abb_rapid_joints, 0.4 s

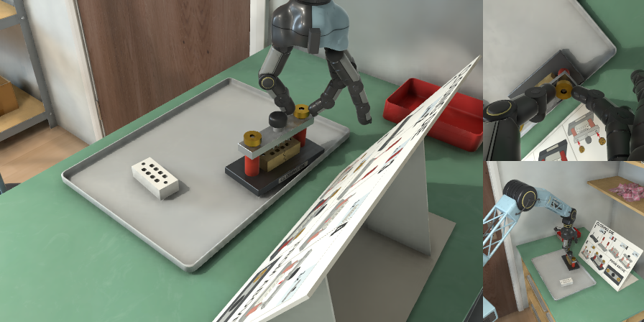R joints 3 49 7 80 -8 52 -11, 849 21 103, 0 -1 -100, 95 31 0, 20, tips 0 -23 175, 30 99 174, 0 21 177, -30 98 175. Torso joints 518. Camera 968 -665 538, -24 74 -63, 95 31 0
MoveAbsJ [2.9,48.9,7.5,80.1,-7.7,51.6,-11.0], vmax, fine, tool0;
g_MoveTo 20.4;
Set_thumb [0.0,-22.7,175.1];
Set_index [30.3,99.4,174.5];
Set_middle [0.0,21.0,177.2];
Set_ring [-30.3,97.5,175.3];
Set_torso [517.8];

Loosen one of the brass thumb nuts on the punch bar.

MoveAbsJ [4.6,49.2,10.5,80.0,-10.8,52.3,-22.4], vmax, fine, tool0;
g_MoveTo 6.0;
Set_thumb [0.0,-9.9,170.3];
Set_index [30.3,94.6,176.4];
Set_middle [0.0,1.9,170.0];
Set_ring [-30.3,94.3,176.1];
